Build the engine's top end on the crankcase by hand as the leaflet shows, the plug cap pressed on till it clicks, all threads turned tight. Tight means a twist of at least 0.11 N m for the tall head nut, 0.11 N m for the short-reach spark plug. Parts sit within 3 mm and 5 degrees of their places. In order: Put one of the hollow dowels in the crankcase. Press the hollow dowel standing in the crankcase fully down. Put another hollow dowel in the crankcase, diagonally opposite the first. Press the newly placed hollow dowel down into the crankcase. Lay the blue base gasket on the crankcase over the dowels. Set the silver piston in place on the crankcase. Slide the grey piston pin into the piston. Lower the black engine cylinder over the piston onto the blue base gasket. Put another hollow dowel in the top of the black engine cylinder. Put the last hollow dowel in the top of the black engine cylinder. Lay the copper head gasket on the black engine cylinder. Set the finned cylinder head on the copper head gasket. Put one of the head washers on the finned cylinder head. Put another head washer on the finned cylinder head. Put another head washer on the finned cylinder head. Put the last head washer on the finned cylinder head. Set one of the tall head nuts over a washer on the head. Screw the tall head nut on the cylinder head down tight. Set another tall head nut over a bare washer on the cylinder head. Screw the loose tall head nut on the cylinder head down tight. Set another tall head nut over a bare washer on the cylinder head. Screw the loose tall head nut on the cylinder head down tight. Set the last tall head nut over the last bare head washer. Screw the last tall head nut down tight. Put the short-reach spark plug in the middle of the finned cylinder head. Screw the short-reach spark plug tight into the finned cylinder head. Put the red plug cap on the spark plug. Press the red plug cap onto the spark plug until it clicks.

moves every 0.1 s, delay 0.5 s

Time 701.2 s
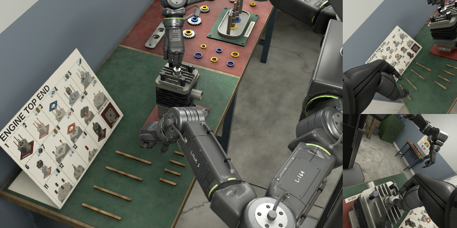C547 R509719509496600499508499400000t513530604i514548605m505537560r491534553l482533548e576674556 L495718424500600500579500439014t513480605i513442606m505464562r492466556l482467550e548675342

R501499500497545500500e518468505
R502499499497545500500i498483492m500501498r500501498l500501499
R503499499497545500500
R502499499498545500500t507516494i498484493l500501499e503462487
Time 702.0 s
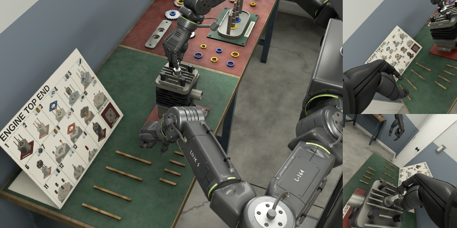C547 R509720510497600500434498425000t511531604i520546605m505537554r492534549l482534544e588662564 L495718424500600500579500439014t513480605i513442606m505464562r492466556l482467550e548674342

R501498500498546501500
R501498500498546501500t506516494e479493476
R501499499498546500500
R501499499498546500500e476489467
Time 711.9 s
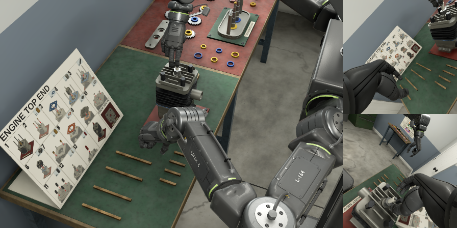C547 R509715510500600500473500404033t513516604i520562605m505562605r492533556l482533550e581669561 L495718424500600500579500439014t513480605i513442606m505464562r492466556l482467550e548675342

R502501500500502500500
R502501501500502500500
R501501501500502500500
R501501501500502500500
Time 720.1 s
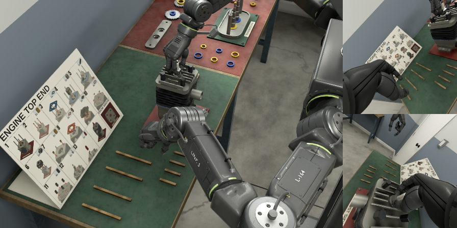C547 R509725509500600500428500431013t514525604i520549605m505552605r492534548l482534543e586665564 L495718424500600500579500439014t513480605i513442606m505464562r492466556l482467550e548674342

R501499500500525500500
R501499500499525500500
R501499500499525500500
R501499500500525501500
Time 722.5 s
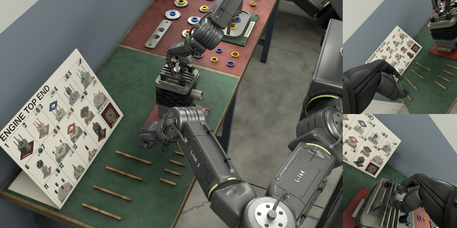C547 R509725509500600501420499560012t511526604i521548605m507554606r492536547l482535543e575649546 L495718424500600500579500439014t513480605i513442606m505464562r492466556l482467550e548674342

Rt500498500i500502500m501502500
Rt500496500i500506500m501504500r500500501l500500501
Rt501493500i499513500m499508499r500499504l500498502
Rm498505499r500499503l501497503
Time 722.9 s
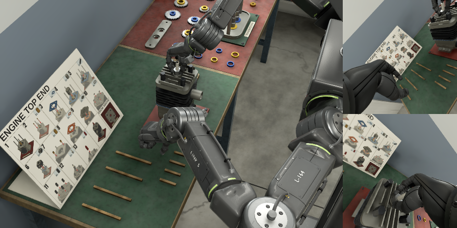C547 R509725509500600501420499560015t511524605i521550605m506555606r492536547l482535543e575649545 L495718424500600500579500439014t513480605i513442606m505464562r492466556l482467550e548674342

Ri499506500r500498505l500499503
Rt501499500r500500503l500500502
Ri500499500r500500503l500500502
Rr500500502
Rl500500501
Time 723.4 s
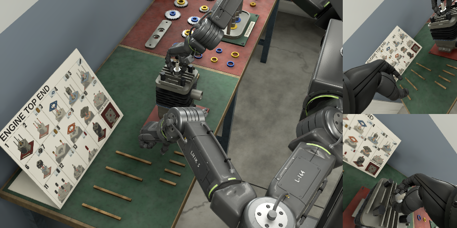C547 R509725509500600501420499561026t511520605i521557605m507560606r492536548l481535544e575649545 L495718424500600500579500439014t513480605i513442606m505464562r492466556l482467550e548674342

Rr500500501l500500501
Rr500500501l500500501
Rr500499501l501500502
hold
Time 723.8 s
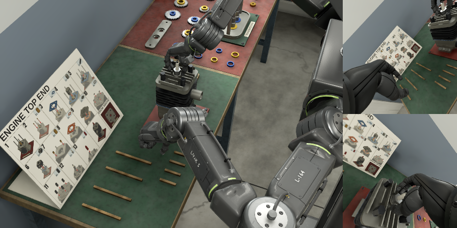C547 R509725509500600501420499561033t512516604i520562605m506563605r492535554l482533548e575649545 L495718424500600500579500439014t513480605i513442606m505464562r492466556l482467550e548674342

hold
R502499501500495500500
R502499501500491500500
R502499501500486500500e507499508
R502500501500483500500
R501500501500481500500
R501499501500481500500
R501499501500480500500
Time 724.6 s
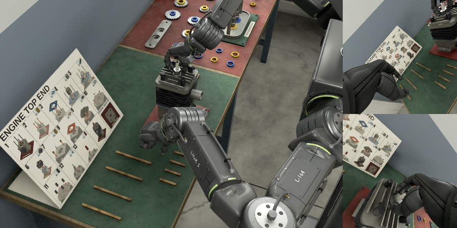C547 R509725509500600501419500558033t512516605i520562605m506563605r492534555l482533550e575649546 L495718424500600500579500439014t513480605i513442606m505464562r492466556l482467550e548674342

R502499501500480500500
R502500501499480500500e510502511
R502499501499480500500
R502499500500480500500
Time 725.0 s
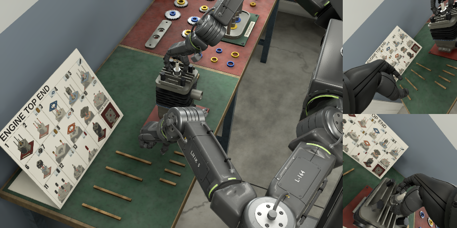C547 R509725509500600501409500542033t512516605i520562605m506563605r492534555l482533550e578649549 L495718424500600500579500439014t513480605i513442606m505464562r492466556l482467550e548674342

R502499501500480500500
R501500501500480501500
R501500501499480501500
R502500501499480500500
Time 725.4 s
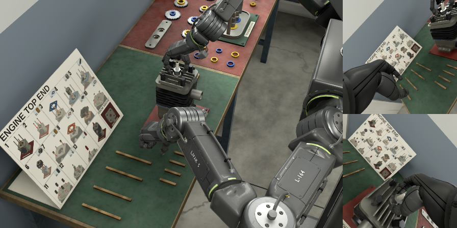C547 R509725509500600500402500521033t512516605i520562605m506563605r492534555l482533550e581650553 L495718424500600500579500439014t513480605i513442606m505464562r492466556l482467550e548674342

R502499501500480500500
R501499501500480500500
R501499500500480500500e503503504
R501499500500480500500
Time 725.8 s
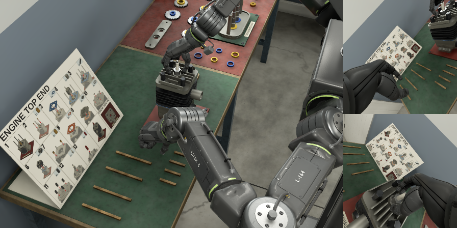C547 R509725509500600501400500498033t512516605i520562605m506563605r492534555l482533550e584651556 L495718424500600500579500439014t513480605i513442606m505464562r492466556l482467550e548675342

R502499501500481500500
R502499501500480501500
R502500501500480501500
R501499501500480500500
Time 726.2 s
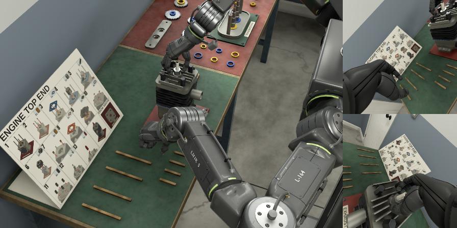C547 R509725509500600500403500475033t512516605i520562605m506563605r492534555l482533550e586652559 L495718424500600500579500439014t513480605i513442606m505464562r492466556l482467550e548675342

R502500501500480500500
R502500500500480500500
R502500500499480500500
R501499500499480500500
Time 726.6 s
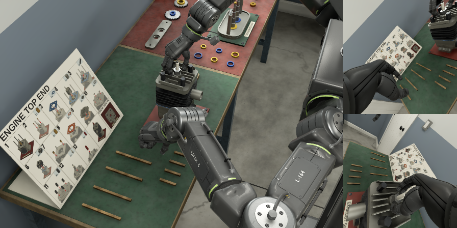C547 R509725509500600500411500454033t512516605i520562605m506563605r492534555l482533550e587655560 L495718424500600500579500439014t513480605i513442606m505464562r492466556l482467550e548675342

R501499501500480500500
R501499501500480500500e494515499
R502500500500480500500
R502500500500479500500
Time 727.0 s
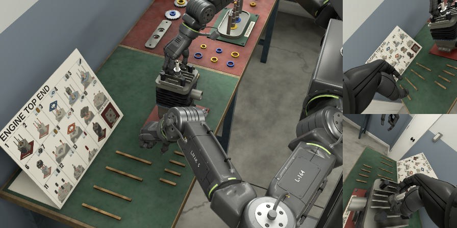C547 R509725509500600501424500436033t512516605i520562605m506563605r492534555l482533550e587661563 L495718424500600500579500439014t513480605i513442606m505464562r492466556l482467550e548675342

R502500500500479500500
R501499500500480500500
R501499500500480500500
R502499500500480500500
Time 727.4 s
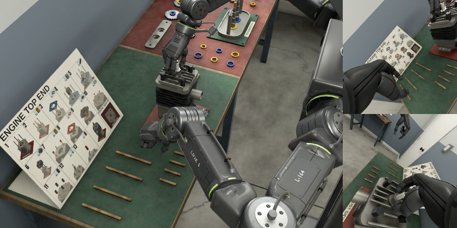C547 R509725510500600500440500420033t512516605i520562605m506563605r492534555l482533550e586668564 L495718424500600500579500439014t513480605i513442606m505464562r492466556l482467550e548675342

R502499500500481500500
R502500501500484500500e490506492
R501500500500487500500
hold
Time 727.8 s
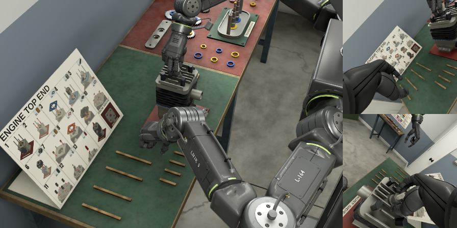C547 R509725510500600500460500408033t512516605i520562605m506563605r492534555l482533550e583672563 L495718424500600500579500439014t513480605i513442606m505464562r492466556l482467550e548675342

hold
R502499500
hold
hold
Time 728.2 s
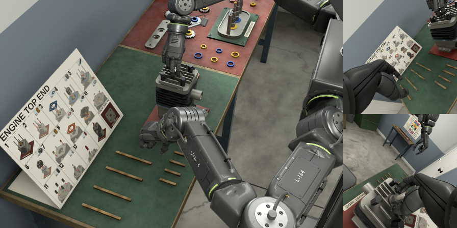C547 R509725510500600500480500402033t512516605i520562605m506563605r492534555l482533550e580675560 L495718424500600500579500439014t513480605i513442606m505464562r492466556l482467550e548674342

hold
Rt500505500i500495500m500495500
hold
Rt500505500i500495500m500495500
Rt500504500i500495500m500495500
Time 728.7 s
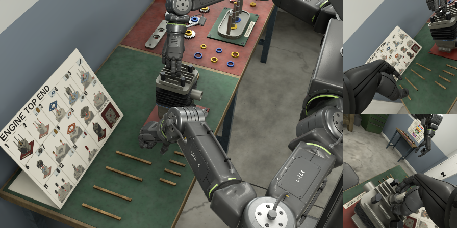C547 R509725509500600500485500401033t512516605i520562605m506563605r492534555l482533550e579675559 L495718424500600500579500439014t513480605i513442606m505464562r492466556l482467550e548674342

Rt500504500i500495500m500495500
Rt500504500i500494500m500495500
Rt500499500i500494500m500499500
Rt501506499i499497499m500497499
R502500501t502518494i498493497m499492496r500500498l500500498
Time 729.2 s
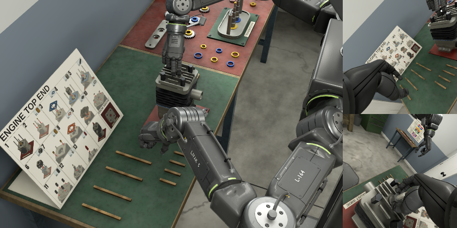C547 R509725509500600500485500401024t512521605i520557605m506558605r492534555l482533550e579675559 L495718424500600500579500439014t513480605i513442606m505464562r492466556l482467550e548674342

Rt502523492i498491496m499490495
Rt502521493r500500497
Rt503521492i498489496m500489495l501500498
Rm500489496r500500498
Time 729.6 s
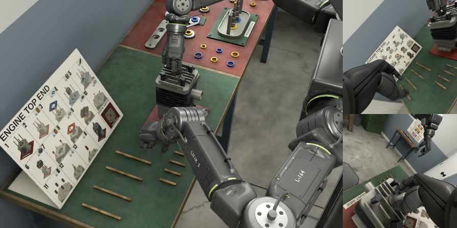C547 R509725509500600500485500401018t512522605i521552606m506554606r492534555l482533550e579675559 L495718424500600500579500439014t513480605i513442606m505464562r492466556l482467550e548674342

Rt503522492i498489496r500500498l500500498
Ri498488496m499488495r500500498l500500498
Rt503523491r500500498
Rr500500498l500501498
Rt503524491m499487495r500501498
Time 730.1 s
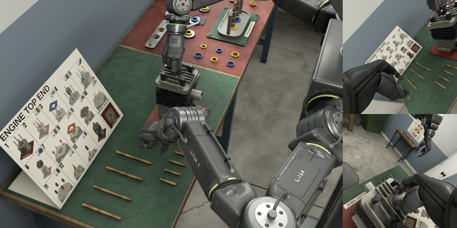C547 R509725509500600500485501401015t512525604i520552605m506554605r492533552l483533547e579675559 L495718424500600500579500439014t513480605i513442606m505464562r492466556l482467550e548674342

R502499500500501500500t503525490i498487495
R502499500500508500500m500487494l500501499
R501499500500515501500t504526489r499501499
R501499500499521501500t504527489i498487495m500487494e510492508
R502499500499523501500
R502499500499524500500t504520493i498490497m499490496r500501499
R501499500500525500500t506521493m500490496
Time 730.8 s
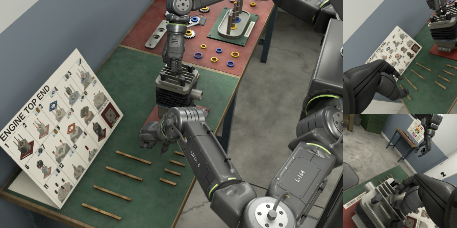C547 R509725509500600500485500401015t512525604i520552605m504553605r492534548l482534544e579675559 L495718424500600500579500439014t513480605i513442606m505464562r492466556l482467550e548674342

R501499500500525500500t508522492i497490496m500489495
R501499500500525500500t508520493i497491497m500490496r500501500e507479501
R501499499500524500500t509523491i497489496m500489495
R501499499500524500500t510526489i497488495m499488494
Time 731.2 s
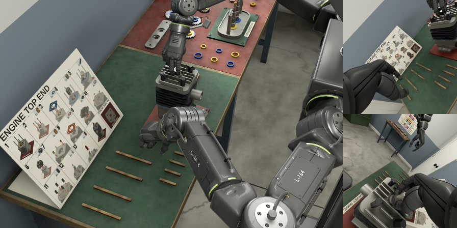C547 R509725509500600500465500406014t510525604i521551605m505553605r491535548l482535543e582673562 L495718424500600500579500439014t513480605i513442606m505464562r492466556l482467550e548675342

R501499499500525500500t512528487i497487494m499487493
R501499500500524501500
R501498500500520501500m500487494
R501498500500515500500t515528487i498487495
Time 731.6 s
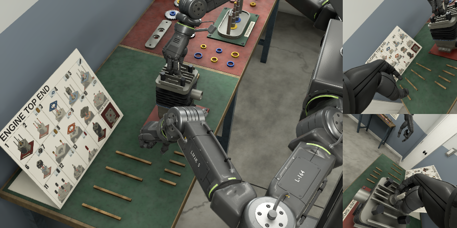C547 R509725510500600500444500417013t508526604i521551605m505552605r492536547l482535543e586668564 L495718424500600500579500439014t513480605i513442606m505464562r492466556l482467550e548675342

R501498500499511500500
R501498500500509500500
R501498500500509500500
R501498499500509500500t517528487m498486493
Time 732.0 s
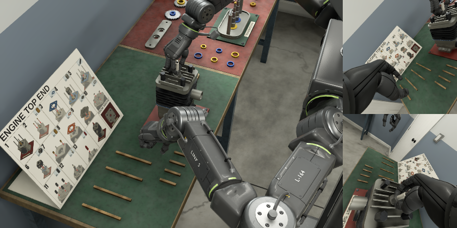C547 R509725509500600500421500438012t506526603i520550605m505552605r492536547l482535543e587660563 L495718424500600500579500439014t513480605i513442606m505464562r492466556l482467550e548675342

R501498499500509500500e498497497
R501498499500509500500
R501498499500509500500t518528486i496486494m501487494
R501499500500498500500
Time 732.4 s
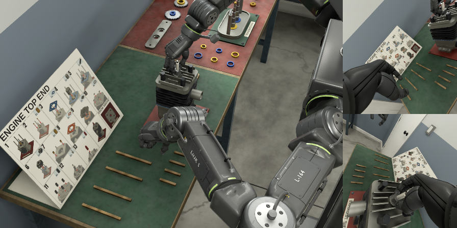C547 R509725509500600500413500450012t506527603i521550605m506552605r492536547l482535543e587656561 L495718424500600500579500439014t513480605i513442606m505464562r492466556l482467550e548675342

Rt519529486
hold
hold
hold
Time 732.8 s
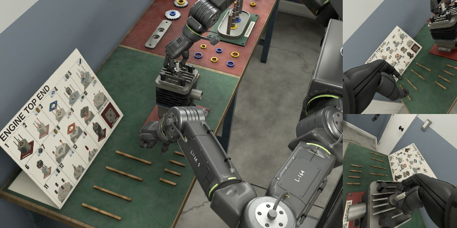C547 R509725510500600500409500459011t506527603i521550605m503552605r492536547l482535543e587654560 L495718424500600500579500439014t513480605i513442606m505464562r492466556l482467550e548675342

Rt511515495i497492497m499493497
Rt499500500i500499500m500499500
Rt500499500i500501500m500501500
Rt501499500i500502500m501502500
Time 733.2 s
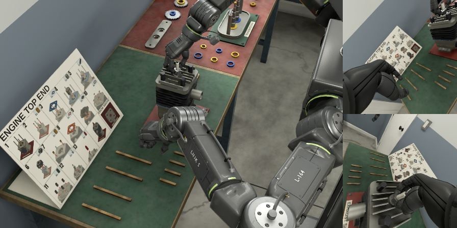C547 R509725510500600500410500457011t507527603i521550605m505552605r492536547l482535543e587655561 L495718424500600500579500439014t513480605i513442606m505464562r492466556l482467550e548675342

Rt502499500i500502500m500502500
Rt502498500i500503500m500503500
Rt504492500i500508500m500508500r500498502l500500501
Rt506491500i499509500r500499503l500498504
Rt505494501r500498505l500499503
